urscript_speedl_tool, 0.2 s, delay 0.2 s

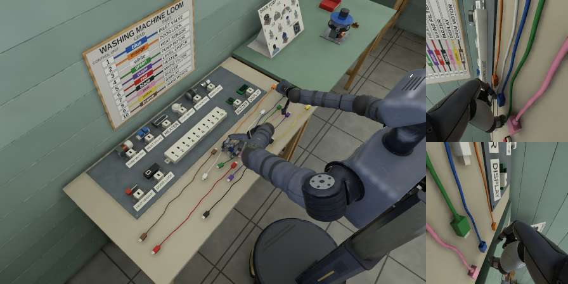R 441 1151 1190, 49 64 59, -77 0 63, 16, tips 14 25 124, 15 69 126, 7 44 74, -10 41 66, -21 39 60. L 104 1183 783, -49 65 -59, 77 0 -64, 22, tips 14 -23 125, 15 -77 123, 7 -43 75, -10 -40 66, -22 -39 59. Base. Camera 1194, 2 81 58, 100 -3 0

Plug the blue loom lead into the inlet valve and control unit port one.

speedl(in_tool([0.000, 0.000, 0.000, 0.00, 0.00, 0.00]), a=5) # right
rq_move(215) # right
set_thumb([0.000, 0.000, 0.000]) # right
set_index([0.000, 0.000, 0.000]) # right
set_middle([0.000, 0.000, 0.000]) # right
set_ring([0.000, 0.000, 0.000]) # right
set_little([0.000, 0.000, 0.000]) # right
speedl(in_tool([0.000, 0.000, 0.000, 0.00, 0.00, 0.00]), a=5) # left
rq_move(202) # left
set_thumb([0.005, -0.001, -0.001]) # left
set_index([0.000, 0.019, 0.006]) # left
set_middle([0.000, 0.000, 0.000]) # left
set_ring([0.000, 0.000, 0.000]) # left
set_little([0.000, 0.000, 0.000]) # left
set_base([0.000, 0.000, 0.00])
